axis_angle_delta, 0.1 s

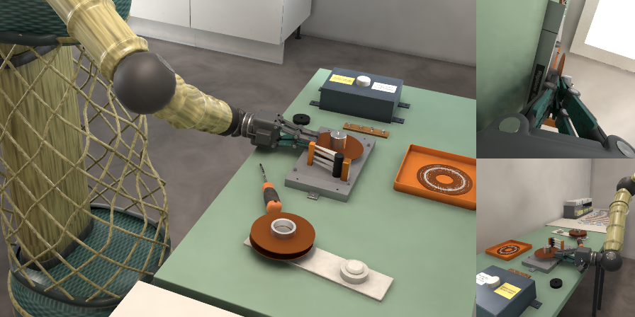R 718 -6 863, 99 10 -5, 5 0 100, 2. Camera 1088 -1362 1701, -32 78 -54, 92 40 3

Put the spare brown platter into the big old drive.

position: 0.0 0.0 0.0; gripper: 1.7
